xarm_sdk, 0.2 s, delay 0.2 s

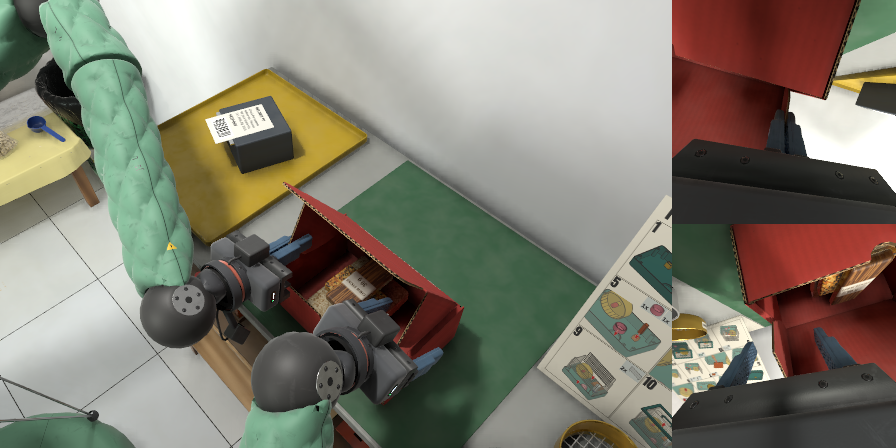R 659 -509 133, 82 1 -57, 2 100 5, 80. L 651 -306 130, 96 9 -26, -11 99 -5, 2. Base. Camera 374 -704 750, 42 48 -77, 75 -66 -1
right.set_servo_cartesian([659.5, -508.9, 132.5, 174.5, 55.1, 174.2])
right.set_gripper_position(621)
left.set_servo_cartesian([650.6, -305.6, 129.8, -168.6, 74.8, -162.7])
left.set_gripper_position(18)
base.move(0.0, 0.0, 0.0)

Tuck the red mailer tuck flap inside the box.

right.set_servo_cartesian([626.6, -508.2, 157.5, 174.6, 54.4, 174.3])
left.set_servo_cartesian([650.3, -306.0, 129.1, -169.0, 74.5, -163.1])
left.set_gripper_position(1)
